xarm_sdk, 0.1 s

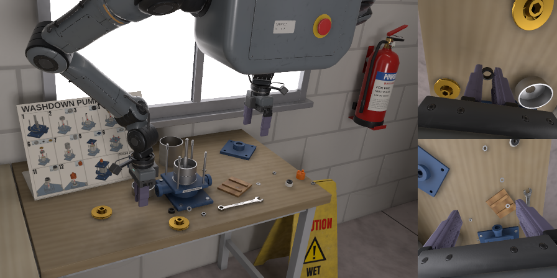R 362 -272 986, 0 -1 -100, -100 0 0, 94. L 284 174 838, 0 0 -100, 100 0 0, 20. Base. Camera -747 577 1570, 78 -47 -42, -48 -87 9
right.set_servo_cartesian([361.8, -272.4, 985.7, 179.9, -0.4, -89.8])
right.set_gripper_position(850)
left.set_servo_cartesian([283.7, 173.7, 837.8, 179.9, 0.1, 89.8])
left.set_gripper_position(178)
base.move(0.0, 0.0, 0.0)

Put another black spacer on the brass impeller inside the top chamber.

right.set_servo_cartesian([362.0, -272.5, 986.0, 179.9, -0.4, -89.8])
left.set_servo_cartesian([289.1, 160.1, 882.3, 180.0, 0.0, 89.8])
left.set_gripper_position(125)
